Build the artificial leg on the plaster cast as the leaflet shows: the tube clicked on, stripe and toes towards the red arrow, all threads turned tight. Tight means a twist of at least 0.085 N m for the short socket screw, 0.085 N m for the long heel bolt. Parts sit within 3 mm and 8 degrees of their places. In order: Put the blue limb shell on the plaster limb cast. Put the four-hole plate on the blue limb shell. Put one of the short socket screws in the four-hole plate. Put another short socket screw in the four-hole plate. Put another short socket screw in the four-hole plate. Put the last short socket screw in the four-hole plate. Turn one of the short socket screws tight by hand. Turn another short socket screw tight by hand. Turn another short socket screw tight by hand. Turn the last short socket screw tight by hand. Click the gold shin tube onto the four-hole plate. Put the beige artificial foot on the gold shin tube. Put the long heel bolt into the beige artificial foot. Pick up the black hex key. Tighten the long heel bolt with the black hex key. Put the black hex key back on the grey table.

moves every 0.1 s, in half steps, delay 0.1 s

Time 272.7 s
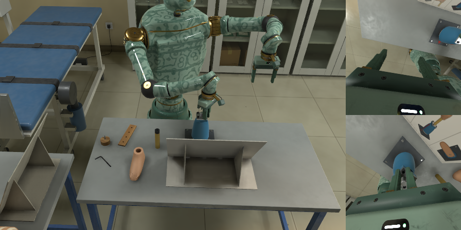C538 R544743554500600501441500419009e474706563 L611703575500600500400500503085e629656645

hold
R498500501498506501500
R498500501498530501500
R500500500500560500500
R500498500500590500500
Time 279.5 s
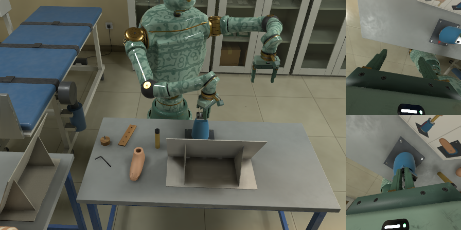C538 R544743554500600500430500428008e474706563 L611703575500600500400500503085e629656645

R500500500500602500500
R500500500500610500500
R500500500500610500500e494482492
R500500500500612500500
R500500500500612500500
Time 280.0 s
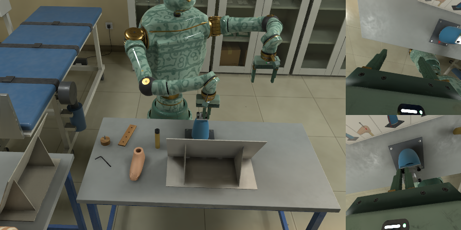C538 R544743554500600500401500513008e472700560 L611703575500600500400500503085e629656645

R500500500500612500500
R500498500500610500500
R500498500501610497500e496482493
R500498500501612497500
R502498499499614498500
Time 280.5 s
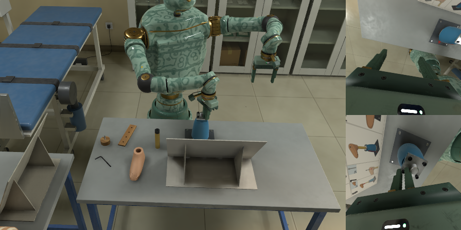C538 R543743554500600500457500590008e471694558 L611703575500600500400500503085e629656645

R502498499500612500500
R502498499500612500500
R500498500502612499500
R498498501502612499500
R498498501500608500500e499480496
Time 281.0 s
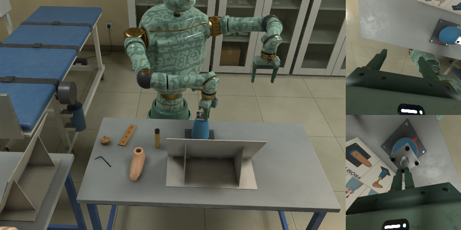C538 R544744554500600500554500584008e471687556 L611703575500600500400500503085e629656645

R501498502500596500500
R501498502499580498500
R501498502501558497500
R499498503502538499500
R501498502502524499500
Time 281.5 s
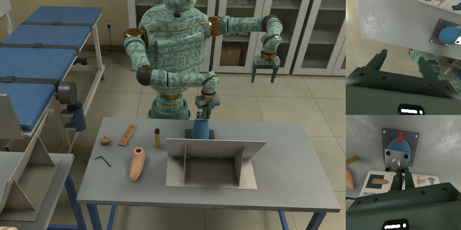C538 R543744554500600500596500529008e471683555 L611703575500600500400500503085e629656645

R501498502500518500500
R501498502500516500500
R501498502500514500500
hold
hold
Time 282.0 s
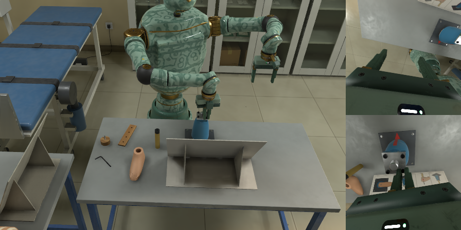C538 R544744554499600500599501514008e471681555 L611703575500600500400500503085e629656645

R501498502499508498500
R501498502499514498500
R501498502502512499500
hold
hold
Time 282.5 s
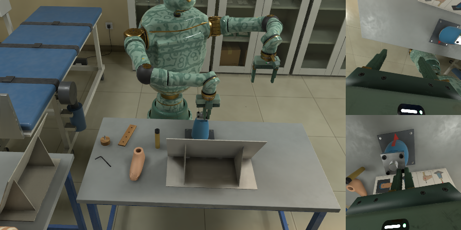C538 R544744554500600500600500507008e471681555 L611703575500600500400500503085e629656645

R501498502499506498500
R501498502499512498500
hold
hold
hold
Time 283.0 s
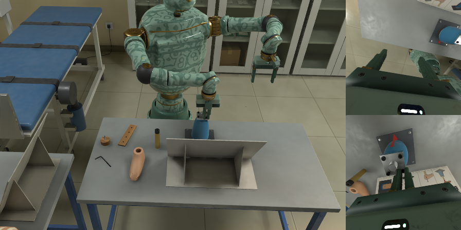C538 R544744554500600500600500501008e471680555 L611703575500600500400500503085e629656645

R501498502500506500500
R501498502500512500500
hold
hold
hold
Re500486500
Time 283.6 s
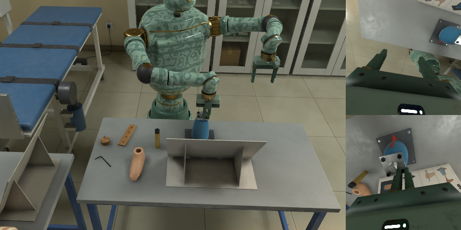C538 R543744554499600500600501496008e471680555 L611703575500600500400500503085e629656645

Re503456501
R504496502e508430504
Re516422509
R503496501501500497500e522420514
R503494501e525424519
